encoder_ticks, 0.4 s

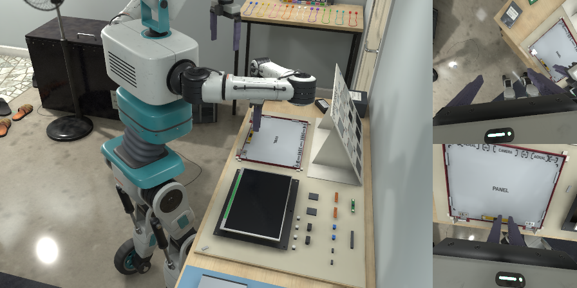R joints 92 47 -103 118 -95 79 -53, 388 -181 81, 1 0 -100, -82 -57 -1, 18. L joints 116 27 -95 85 -67 98 -121, 475 119 313, 0 0 -100, 0 -100 0, 128. Torso joints 390. Base. Camera -660 -1162 1003, 53 62 -58, 77 -64 1
3092,2585,877,3396,969,2946,1441,18,3371,2353,963,3018,1284,3168,673,128,390,0,0,2048

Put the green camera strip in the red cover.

3106,2805,853,3470,954,2949,1296,15,3370,2353,963,3019,1284,3167,674,128,391,0,0,2048
